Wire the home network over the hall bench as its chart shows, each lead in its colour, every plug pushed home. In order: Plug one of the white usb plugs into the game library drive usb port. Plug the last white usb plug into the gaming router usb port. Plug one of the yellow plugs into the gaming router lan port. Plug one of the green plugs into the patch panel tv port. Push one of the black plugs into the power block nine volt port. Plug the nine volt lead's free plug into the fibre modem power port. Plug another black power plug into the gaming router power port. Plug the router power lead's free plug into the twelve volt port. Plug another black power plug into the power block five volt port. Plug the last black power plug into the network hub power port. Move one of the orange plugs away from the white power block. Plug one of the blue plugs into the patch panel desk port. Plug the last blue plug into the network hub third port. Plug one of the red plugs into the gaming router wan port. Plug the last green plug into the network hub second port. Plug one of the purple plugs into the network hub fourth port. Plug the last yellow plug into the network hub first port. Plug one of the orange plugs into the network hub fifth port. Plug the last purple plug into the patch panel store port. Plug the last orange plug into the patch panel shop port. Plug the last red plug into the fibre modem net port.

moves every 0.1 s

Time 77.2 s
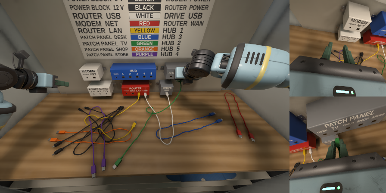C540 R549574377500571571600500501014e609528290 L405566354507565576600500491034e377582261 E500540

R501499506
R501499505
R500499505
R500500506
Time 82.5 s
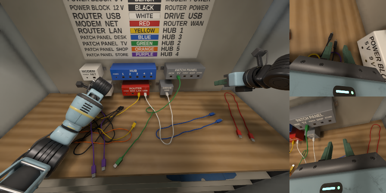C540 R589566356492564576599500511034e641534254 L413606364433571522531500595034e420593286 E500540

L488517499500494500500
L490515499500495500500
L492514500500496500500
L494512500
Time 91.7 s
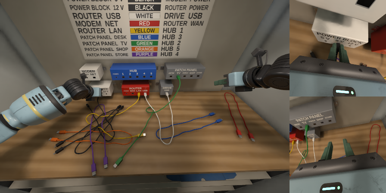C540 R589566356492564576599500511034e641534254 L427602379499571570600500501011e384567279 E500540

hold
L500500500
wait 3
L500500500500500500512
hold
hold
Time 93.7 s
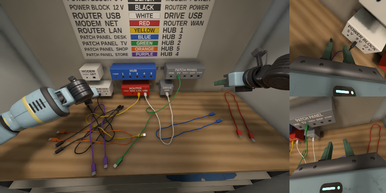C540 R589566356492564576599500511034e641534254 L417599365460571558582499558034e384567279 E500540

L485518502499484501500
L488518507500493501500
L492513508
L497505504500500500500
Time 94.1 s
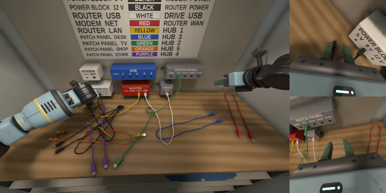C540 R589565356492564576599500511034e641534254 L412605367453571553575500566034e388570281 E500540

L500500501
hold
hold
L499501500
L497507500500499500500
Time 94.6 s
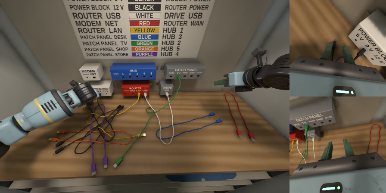C540 R589565356492564576599500511034e641534254 L412605367453571553575500566034e388570281 E500540

L494513500500497500500
L494517500500497500500
L494516500500497500500
L495514501
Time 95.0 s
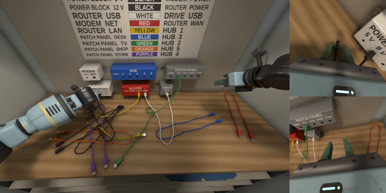C540 R589565356492564576599500511034e641534254 L410612367451571551572500569034e388573280 E500540

L497512502500499500500
L498509501
L499506501
hold
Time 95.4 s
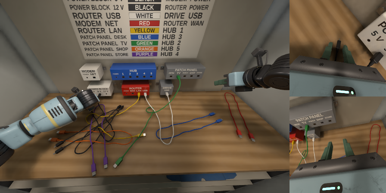C540 R589565356492564576599500511034e641534254 L409615368451571551572500570034e389574280 E500540

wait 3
L500502500
L500503500
hold
hold
L500503500500500500466
hold
L500502500
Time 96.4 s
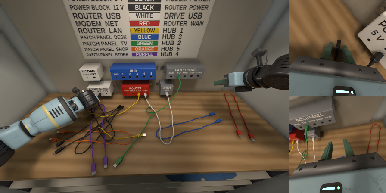C540 R589566356492564576599500511034e641534254 L409615368450570551572500570034e389575280 E500540

hold
hold
hold
hold
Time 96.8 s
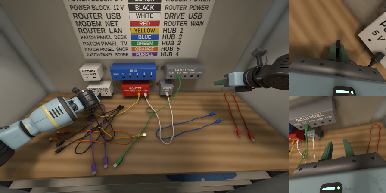C540 R589565356492564576599500511034e641534254 L409615368450570551572500570011e389575280 E500540

hold
hold
hold
L504492496e497493501
L508480492
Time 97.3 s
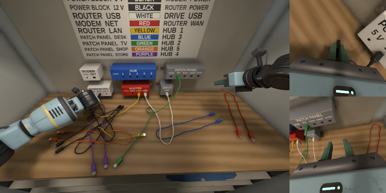C540 R589565356492564576599500511034e641534254 L409615368451571551572500570011e388574280 E500540

L512465488500502500500
L514457485499505500500
L512449487500514500500
L509446492500524500500e475474486
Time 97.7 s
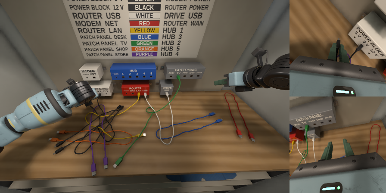C540 R589565356492564576599500511034e641534254 L415597362456571556579500562011e384568279 E500540

L506444495500530500500e472471481
L506446495500531500500e474474479
L506450495501529500500e479478481
L505457498501526500500e484482484
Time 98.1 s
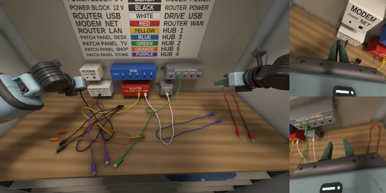C540 R589566356492564576599500511034e641534254 L418575359484571569597500523011e374557271 E500540

L504473508501520499500
L502490519500514499500
L502506523500508500500
L501511522
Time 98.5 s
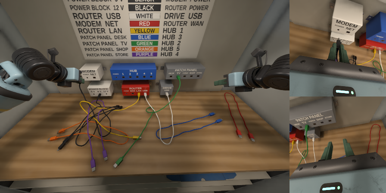C540 R589566356492564576599500511034e641534254 L419569365500571570600499501011e373555271 E500540

L500512516
L499508511
L500504506
L500502502
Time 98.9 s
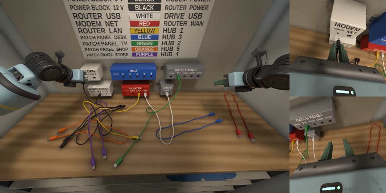C540 R589566356492564576599500511034e641534254 L420573370500571571600500500011e376557273 E500540

hold
L499500500
hold
hold
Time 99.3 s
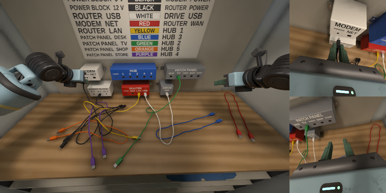C540 R589566356492564576599500511034e641534254 L419573370500571571600500501011e376557273 E500540

hold
L499499501
L498499503
L497499504
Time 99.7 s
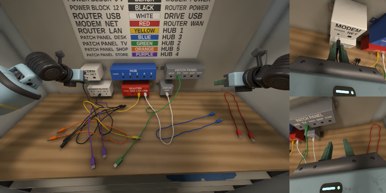C540 R589566356492564576599500511034e641534254 L419573371500571571600500501011e376557273 E500540

L497499505
L497498505
L498498505
L499499505
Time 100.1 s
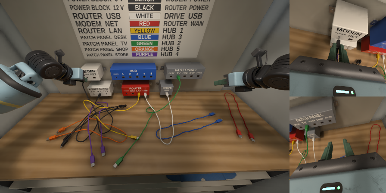C540 R589566356492564576599500511034e641534254 L418573373500571571600500501011e376556274 E500540

L499500505
L499500505
L499500506
L499500507
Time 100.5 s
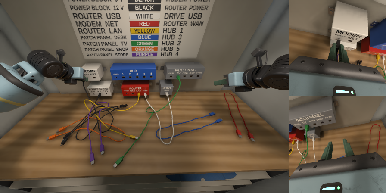C540 R589566356492564576599500511034e641534254 L418573375500571570600500500011e377557276 E500540

L499500508
L499500509
L499500510501499501500
L499500512
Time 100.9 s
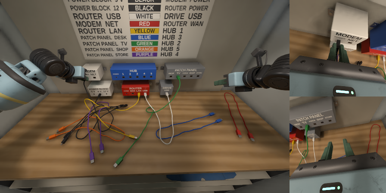C540 R589566356492564576599500511034e641534254 L418573377499572570600500501011e379556277 E500540

L499500510
L499500501501500500500
hold
hold
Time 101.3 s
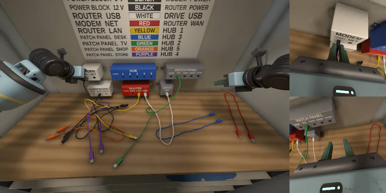C540 R589566356492564576599500511034e641534254 L418573376499572570600500501011e379556276 E500540

L500500502
hold
hold
L500500501500500500500
hold
hold
hold
L500500500
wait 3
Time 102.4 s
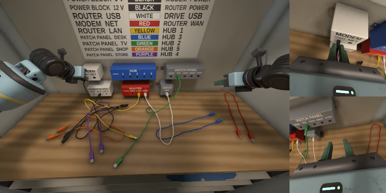C540 R589566356492564576599500511034e641534254 L418573376499572570600500501011e379556277 E500540

L500500500500500500512
hold
hold
hold
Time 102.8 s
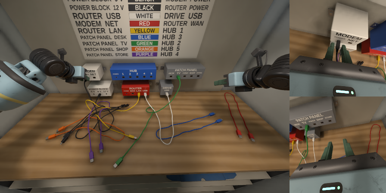C540 R589566356492564576599500511034e641534254 L418573376499572570600500501023e379556277 E500540

L500499499
L500492493501500500500
L500484486501501500503
L506479478500505500500
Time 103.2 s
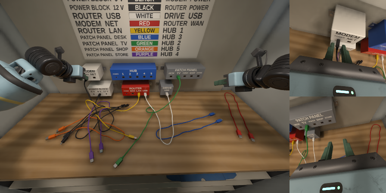C540 R589566356492564576599500511034e641534254 L418569373499571571600500501026e377555275 E500540

L514479474499510500507
L526492482497518500500
L535506494495525501467
L541510502495529501500
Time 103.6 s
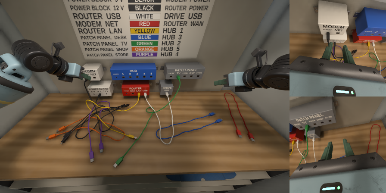C540 R589566356492564576599500511034e641534254 L426565366513573567598500481033e376554274 E500540

L541506503495529501500
L540504501496529502500
L539506500497529503500
L537518500497528503500e522501519
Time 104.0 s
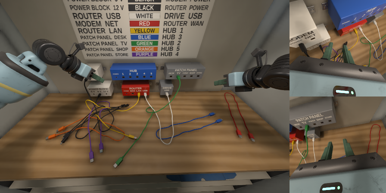C540 R589566356492564576599500511034e641534254 L445568367539579548578500437024e384555282 E500540

L535532500497526503500
L529545500498522503500
L523553500498518503500
L519555500499515502500
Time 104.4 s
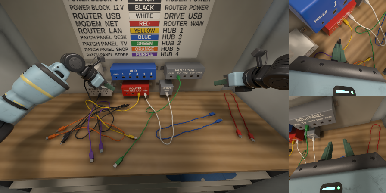C540 R589566356492564576599500511034e641534254 L458586367548583529552500415000e393561288 E500540

L519553500500513502500
L518547502500509502500
L517538504500505501534
L513528504
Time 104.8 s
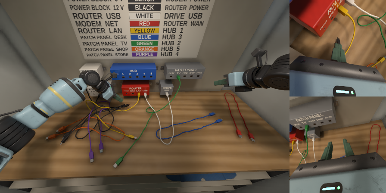C540 R589566356492564576599500511034e641534254 L466606368550584521539500408006e401570290 E500540

L510520503500501500500
L506509502500500500500
L502503501
hold
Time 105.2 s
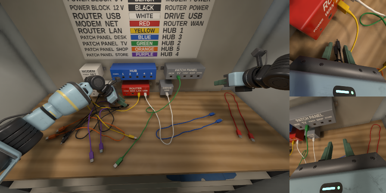C540 R588566356492564576599500511034e641534254 L468611370550584521538500408034e404572291 E500540

hold
hold
L501500500500497500497e497497500
L503501501500493500500
L504501501500489500493
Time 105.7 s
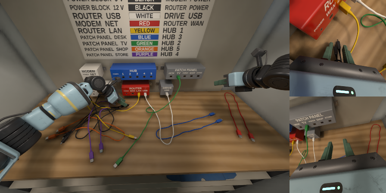C540 R589566356492564576599500511034e641534254 L469612370549584523543500410031e403571291 E500540

L504501502500487500492
L503502502500488500500
L503502501500489500497
L503502501499490500500
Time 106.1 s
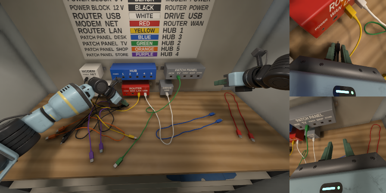C540 R589566356492564576599500511034e641534254 L470612370544584532559500419020e403572290 E500540

L503502501500492500500
L503505502500494500500
L503508502500496500500
L503508502
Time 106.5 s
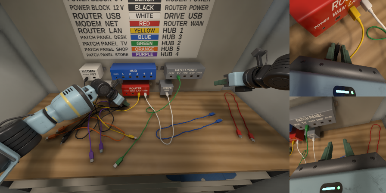C540 R589566356492564576599500511034e641534254 L472614371541584536566500425020e404573290 E500540

L501507501
hold
hold
L500502500
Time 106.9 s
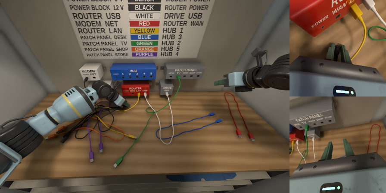C540 R589566356492564576599500511034e641534254 L472616371541584536566500425020e404574290 E500540

hold
hold
L500501500
L500502500
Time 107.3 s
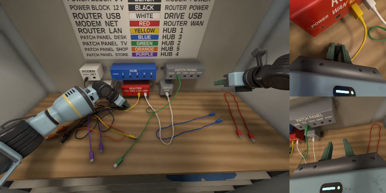C540 R589566356492564576599500511034e641534254 L472616372541584536566500425020e404574290 E500540

L500503500
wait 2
L500502500
L500503500
L500504499
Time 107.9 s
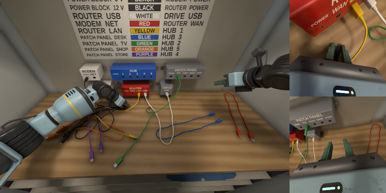C540 R589566356492564576599500511034e641534254 L472617372541584537566500425020e404575290 E500540

hold
hold
L500503500499500500480
hold
hold
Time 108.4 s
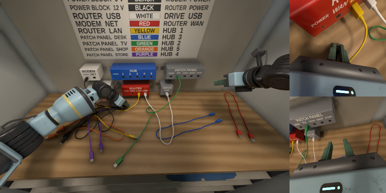C540 R589566356492564576599500511034e641534254 L472617372541583537566500425011e404575290 E500540

hold
hold
hold
L506502493
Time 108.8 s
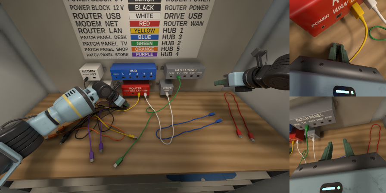C540 R589566356492564576599500511034e641534254 L472617372541584537566501425011e404575290 E500540

L510501487499500500510
L509501490499500500508
hold
L501501500
L500501499
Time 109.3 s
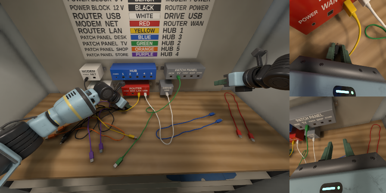C540 R589566356492564576599500511034e641534254 L475617368541584536566500425019e404575290 E500540

L498501498
L495501496
L494501495
L494502495
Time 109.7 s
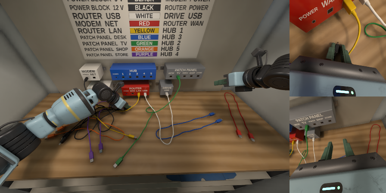C540 R588566356492564576599500511034e641534254 L474616367541584536566500425019e402575288 E500540

hold
L497502499
hold
hold
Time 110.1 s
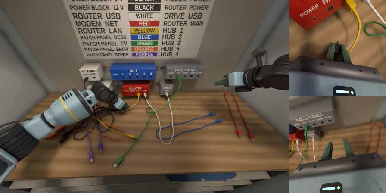C540 R588566356492564576599500511034e641534254 L473616366541584536566500425019e401576288 E500540

L498502500499500501481
L498503500
hold
hold
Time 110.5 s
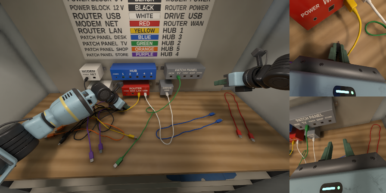C540 R589566356492564576599500511034e641534254 L473616366541584536566501425011e401575288 E500540

hold
hold
L495493496
L490481491e486489496
L484466488e479483494
